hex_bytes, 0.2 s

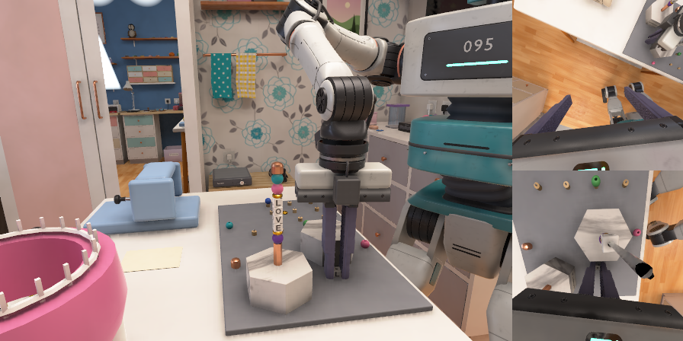R 119 276 440, 0 100 0, 100 0 -4, 12. L 402 12 319, 0 100 0, -63 0 78, 128. Base. Camera 1078, -1 25 97, 100 2 0

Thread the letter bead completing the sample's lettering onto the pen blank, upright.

7E082C7158008007F3EE9800800800800800800000800800800
